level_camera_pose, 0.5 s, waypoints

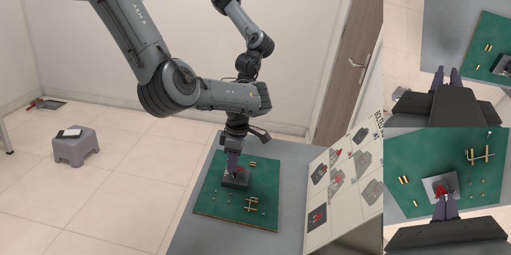R 146 558 752, 0 100 0, -30 0 -95, 6. L 203 507 986, 0 100 0, -22 0 -98, 20. Base. Camera 629, 2 49 87, 100 -3 0
R537640438500600500470500405006 L551627496500600500478500402020 B500500500

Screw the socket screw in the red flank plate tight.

R537640439500600500443500418021
